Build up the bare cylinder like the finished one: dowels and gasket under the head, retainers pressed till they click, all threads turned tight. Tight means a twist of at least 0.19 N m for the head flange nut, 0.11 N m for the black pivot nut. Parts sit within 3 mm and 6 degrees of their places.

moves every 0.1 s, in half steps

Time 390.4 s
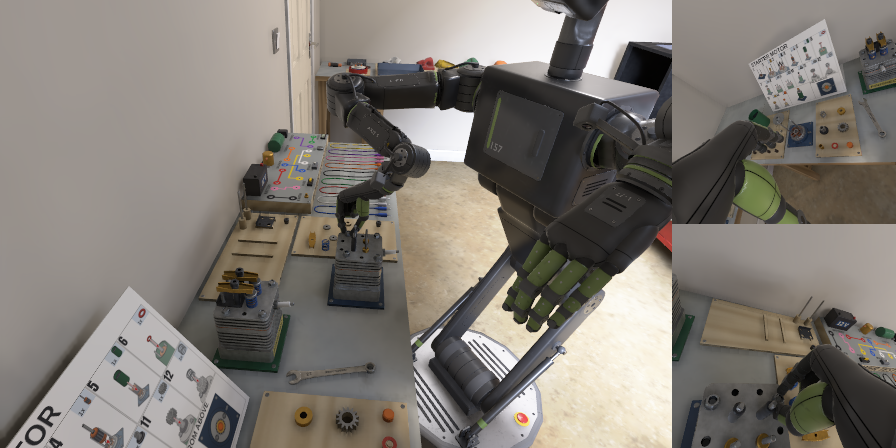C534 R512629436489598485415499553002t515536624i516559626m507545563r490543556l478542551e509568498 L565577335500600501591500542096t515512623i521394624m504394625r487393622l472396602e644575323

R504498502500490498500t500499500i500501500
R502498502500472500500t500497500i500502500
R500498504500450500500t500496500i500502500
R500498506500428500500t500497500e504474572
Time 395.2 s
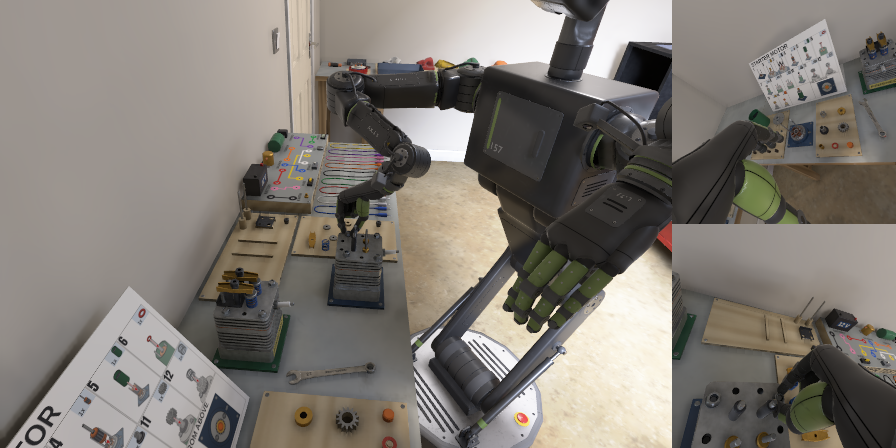C534 R512629436489598485414499552001t515537624i516561625m506545563r490543556l478542551e509566498 L565577334500600501591500542096t515512623i521394624m504394625r487393622l472396602e644575323

R502498504500472500500t499497500i500503500
R500498504500450500500
R498498506500428500500t500497500
R496498506500412498500e511470600
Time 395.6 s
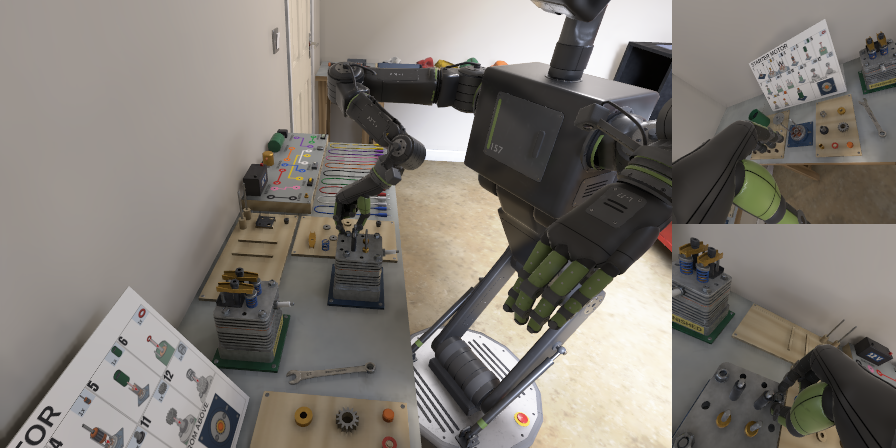C534 R512629436497598483401499511006t515534624i516564625m506545563r490543556l478542551e509563508 L565577334500600501591500542096t515512623i521394624m504394625r487393622l472396602e644575323

R496498504500402498500
R498498502498400500500t500498500m500499503r500499503l500499503e529480607
R498498502498402500500m500498503r500499502l500499501
R498498502500406500500t500498500m500500506r500499505l501498505e528472565
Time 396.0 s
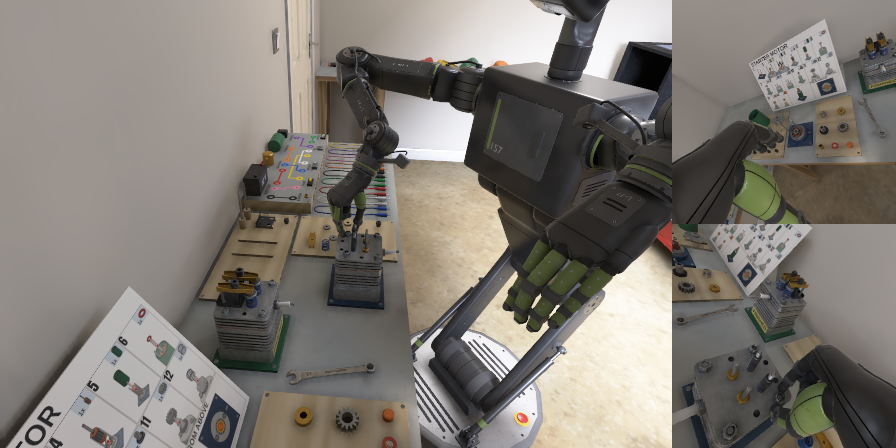C534 R512629437509599486419499441007t515532624i516563625m507544565r490542558l478541552e515558530 L565577335500600501591500542096t515512623i521394624m504394625r487393622l472396602e644575323

R498498500498420500500m500500506r500499505l501498505e517458533
R498496500498440498500m500500506r500499505l501499505
R498496500498454498500r500499504l500500503
R500500500498458500500r500500502
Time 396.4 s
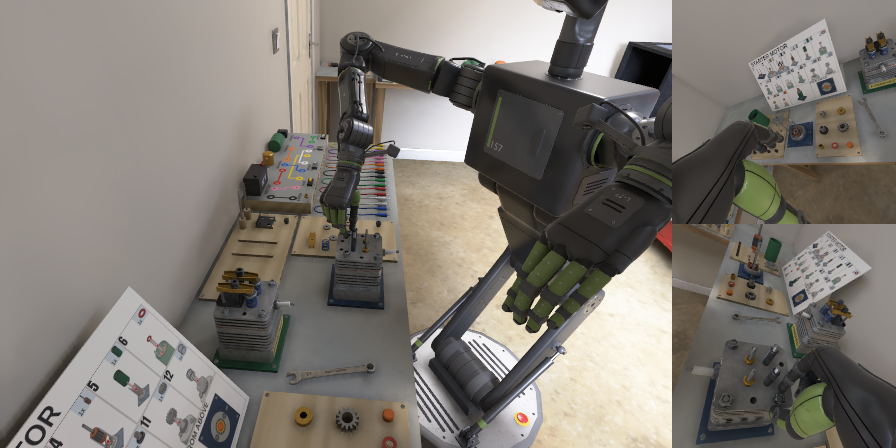C534 R512629437515598490452499412008t515531624i516564625m507543572r490540564l479539558e517550533 L565577334500600501591500542096t515512623i521394624m504394625r487393622l472396602e645574323

R500498500500460502500m500500501r500500501l500500501
R498496500500460502500m500500502r500500501l500500501e498486486
R498498500500460500500t500499501e496524500
R502500502500458500500l500500501e494554508
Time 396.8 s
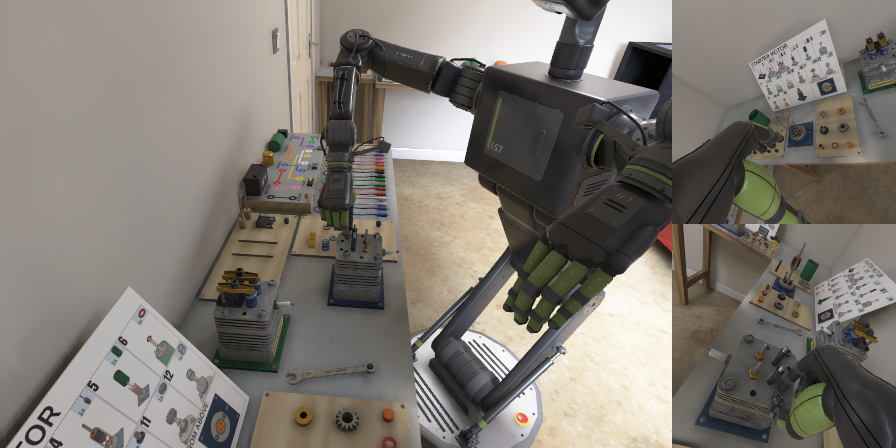C534 R511629436516599495480499402008t515531624i516564625m507543574r490540565l479539559e517548531 L565577334500600501591500542096t515512623i521394624m504394625r487393622l472396602e644575323

R502498502500464500500
hold
hold
R504498502
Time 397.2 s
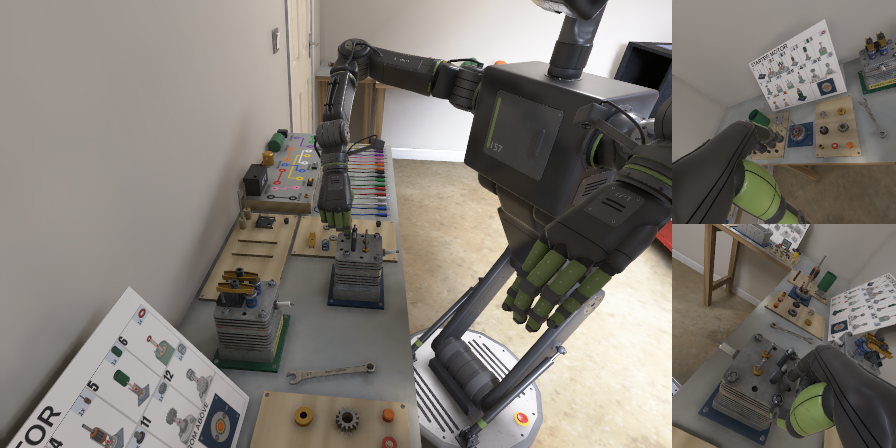C534 R511628437517599497492499400008t515530625i516564625m507543574r490540566l479539559e516554532 L565577335500600501591500542096t515512623i521394624m504394625r487393622l472396602e644575323

hold
Rt500505500i500495500
hold
R502498502t501503499i500499499
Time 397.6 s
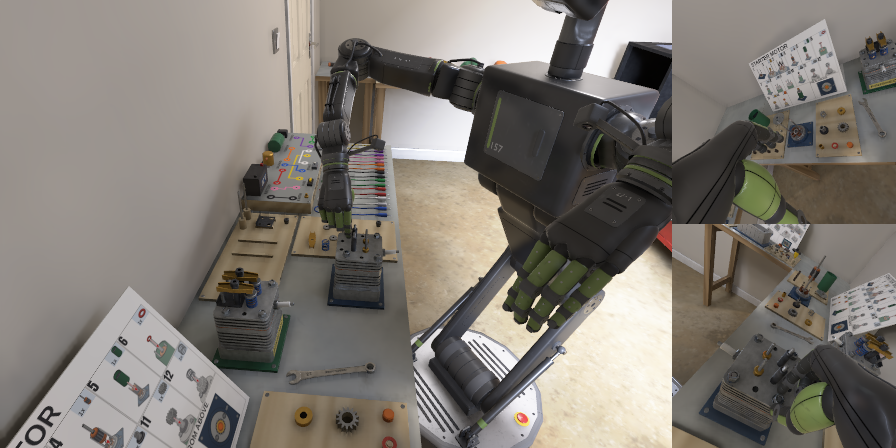C534 R511628437517599497492499400003t515534625i516560626m507543574r490540566l479539559e516554532 L565577335500600501591500542096t515512623i521394624m504394625r487393622l472396602e644575323

Rt501507498i501495498
R502498502498508500500t501512496i501490496m500500497r500500497l500500498
R502498502498526500500t501515495i502486496l501500497
R502498504500540500500m500500497r500500497e506474506
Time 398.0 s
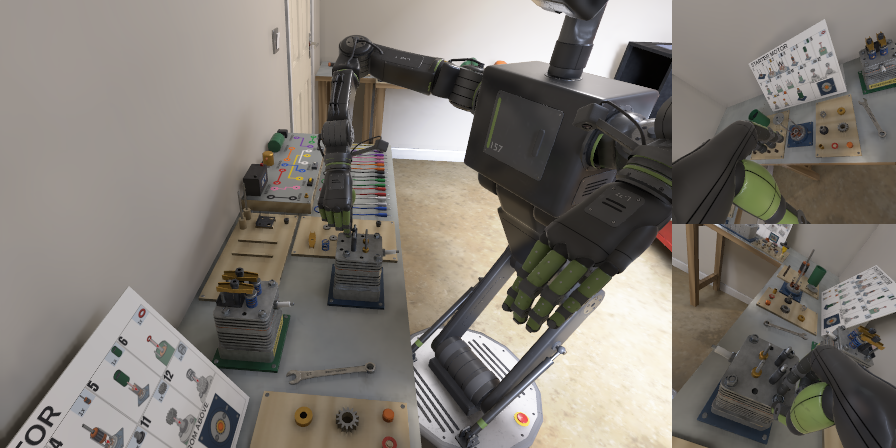C534 R512629437516599495479498402000t514536624i516559625m507544571r490540563l479539557e517552532 L565577335500600501591500542096t515512623i521394624m504394625r487393622l472396602e644575323

R502498504500546500500m500500497r500500497l501501498e506488508
R502498504500548500500t502513496m500500497r500500497l500500498 L502498502
R502498504500548500500m500500497l500500498
R502498504500548500500i502486495m500500497r500500497l500500498
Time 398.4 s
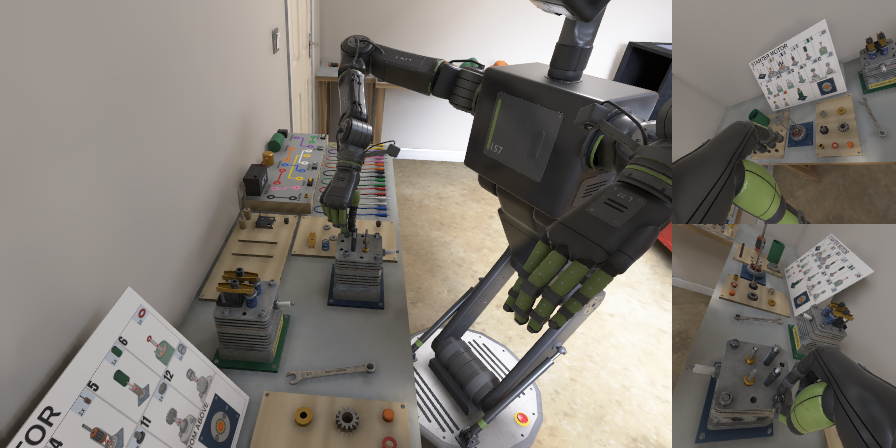C534 R512628437514599490447498415000t514537624i516560625m507544568r490540560l479540555e518552534 L565577334500600501591500542096t515512623i521394624m504394625r487393622l472396602e644575323

R502498504500554498500
R504500504500570498500t503512496m500500497r500501497l500501498
R504500504500584500500
R504498504500594502500i502486495m500500497l500501498e470522429
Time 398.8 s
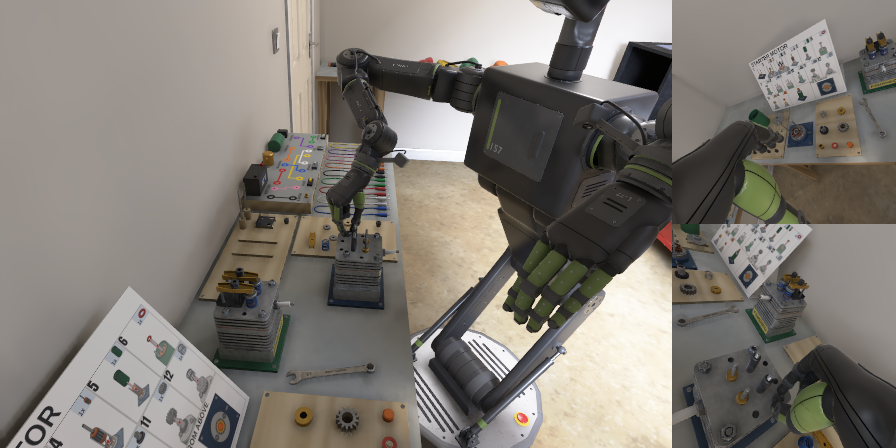C534 R512628437507598483410499456000t515537624i516560625m507544565r491541557l479541552e515559531 L565577334500600501591500542096t515512623i521394624m504394625r487393622l472396602e644575323

R506498502500602500500m500501498r499501499
R506500502500604500500e472520381
R508502502502604500500
R506502500502590500500t501509497i502490496r500502499
